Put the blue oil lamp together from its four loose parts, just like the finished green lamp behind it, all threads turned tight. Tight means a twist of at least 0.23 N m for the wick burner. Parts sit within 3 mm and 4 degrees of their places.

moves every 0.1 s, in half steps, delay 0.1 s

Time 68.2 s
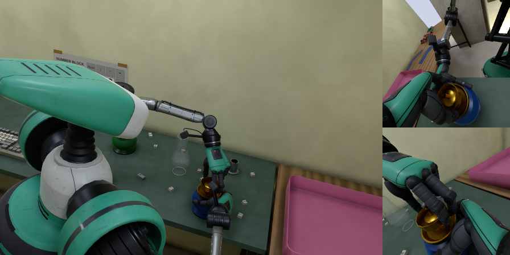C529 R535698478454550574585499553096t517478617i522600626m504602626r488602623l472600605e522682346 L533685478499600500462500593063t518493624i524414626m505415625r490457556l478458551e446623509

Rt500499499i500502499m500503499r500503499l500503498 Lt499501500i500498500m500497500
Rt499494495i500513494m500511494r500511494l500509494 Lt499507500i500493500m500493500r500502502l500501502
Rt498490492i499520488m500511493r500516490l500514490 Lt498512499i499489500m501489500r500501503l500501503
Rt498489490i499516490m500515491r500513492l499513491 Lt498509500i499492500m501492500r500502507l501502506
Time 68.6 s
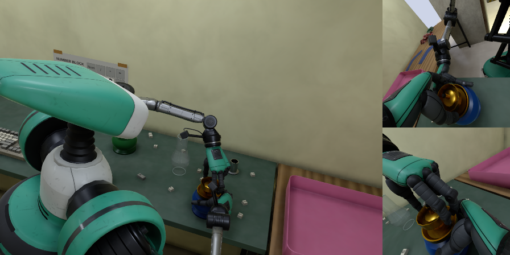C529 R534699478454550573584499554096t517472613i522608623m504610623r488610619l472607600e522682346 L533685478499600500463500593074t517498625i524408626m505409626r490458557l478459552e447624509

Rt498491492i500509494r500509494l499508493 Lt498503500i499498500m501496500r500500505l501501504
Rt500497497m500506496 L500494500r500500502l500500503
Rl500502498 L501486498m501500500r500500502l500500502
R501498498t500501501 L501472498
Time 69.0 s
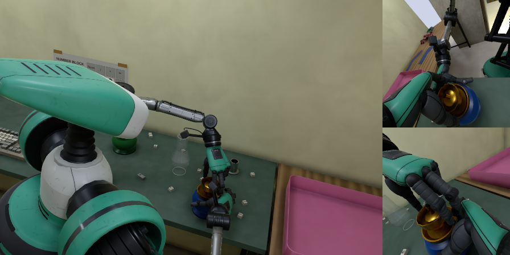C529 R535699478454550573584499554096t515463605i521621614m504622616r488622612l472616593e522682346 L533684478499600500463500593085t515504624i523404626m506403626r490458562l478460557e447623509

R505494491t500502503 L498452499t500499500r500500502
R512490478t500503504 L497438503499494502500r500500502l501500501e493472502
R522484465t500504504 L498434508496480505500e489464503
R530480450t500504504 L498440516495470509500r500501501
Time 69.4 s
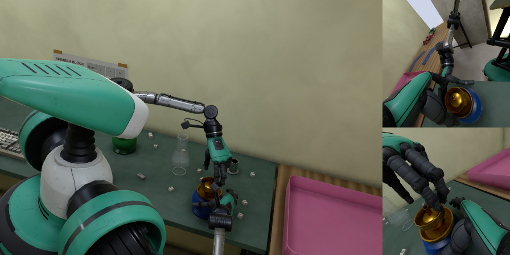C529 R536697475454550573584499554096t515466609i521621614m504622615r488623611l472617592e523681344 L533674479499600500459500591084t515503624i523404626m506404626r490459565l479460558e446620510

R536474444t500504504 L496450528493466510500r500501501l500501501
R527470439t500503503 L492460537493464510500
R501462438500496500500t500502501 L488470542491464510500
R468456443498494499500 L487478546491466510500
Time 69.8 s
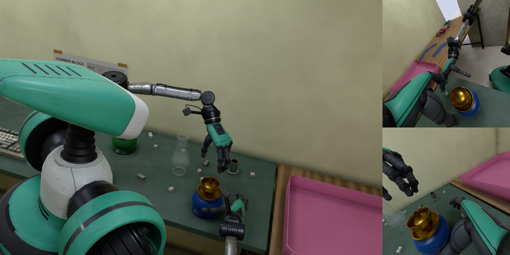C529 R543693464454550573584499554096t515470613i521621614m504622615r488623611l472617592e528674332 L532664484492600494440500580084t515503624i523404626m506404626r490460566l479461559e441614511

R438452456495490496500 L485484546491466510500
R417454469495484496500 L483490545492464508500e471492508
R408458481493482496500 L483492545490464506500e464492509
R405462492493482496500 L483494545490466506500e467494507
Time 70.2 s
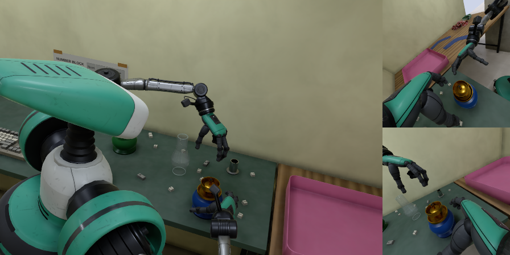C529 R529682453449554568580499561096t515472613i521621614m504622615r488623611l472617592e528668322 L529660494488598484419500558084t515503624i523404626m506404626r490460566l478461560e435613513

R401466506493480496500 L481498545488466507500
R400470516493480494500 L482496543488464505500
R402478525493480494500 L480498542488464505500
R404482533493478494500 L478498542489466503500
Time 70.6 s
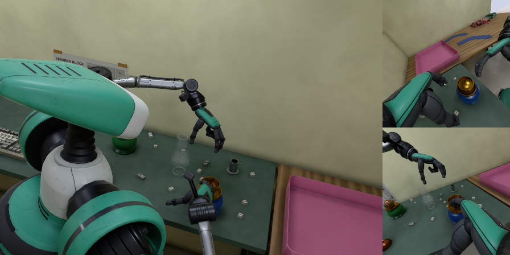C529 R507675454443559557570499571096t515472613i521621614m504622615r488623611l472617592e529670326 L525660503490595472406500535084t515503624i523404626m506404626r490460566l478461560e427613514

R405486542492478492500 L478500542489466503500
R408492549492478492500 L478500542489464501500
R414498557494480492500 L475500539487464501500
R416504564496480493500 L473500538487466501500
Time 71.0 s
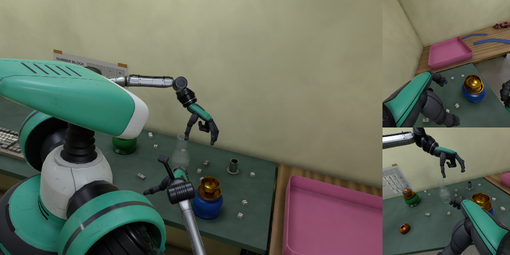C529 R489673462439565546560499580096t515472613i521621614m504622615r488623611l472617592e529675345 L521660511496593463401500512084t515503624i523404626m506404626r490460566l478461560e418615515

R421508567496480491500 L475498539488466499500
R426514571494480490500 L473498538488466499500e455502498
R432520574496482493500 L471500538488466499500e454502495
R435524577496482493500 L471500538487464496500e452510493
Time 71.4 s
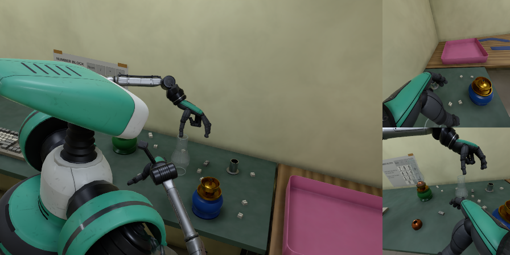C529 R469676478437571532545499589096t515472613i521621614m504622615r488623611l472617592e526676367 L515659520508588454402500482084t515503624i523404626m506404626r490460566l478461560e408616515

R439528578498484493500 L469502537487464496500e450512492
R443532578498486493500 L467500537489466495500
R446540574498488493500e471472573 L465500536489466495500
R453542564500490494500e484460564 L465500536489466495500
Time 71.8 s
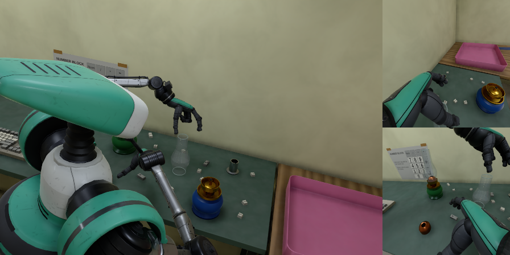C529 R456683494438575522533500594096t515472613i521621614m504622615r488623611l472617592e519672386 L509659528524583450410500457084t515503624i523404626m506404626r490460566l478461560e397618514

R465540544e492466545 L463500537490464493500
R474532526e495478526 L459500536490464491500
R484522512e496488513 L455500535490466491500
R493512504e500494506 L458502532492468492500
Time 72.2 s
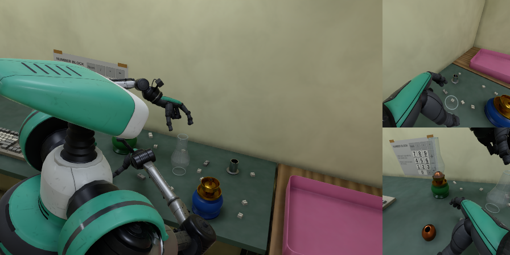C529 R448691503439577519529500596096t515472613i521621614m504622615r488623611l472617592e516665397 L501660536542577453425500434084t515503624i523404626m506404626r490460566l478461560e386622510

R498506501e502498501 L466510524493472494500
L477516514495478495500
L495516505
L504512495498498499500
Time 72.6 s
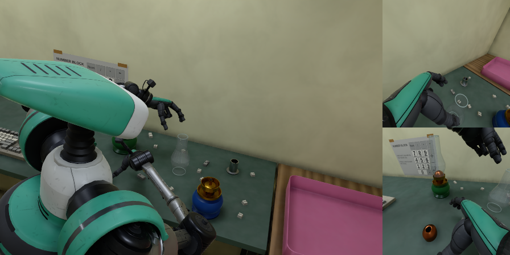C529 R447692503439576520530499595096t515472613i521621614m504622615r488623611l472617592e516664398 L495662541554573459439501421084t515503624i523404626m506404626r490460566l478461560e377626505

L505506495
hold
hold
hold
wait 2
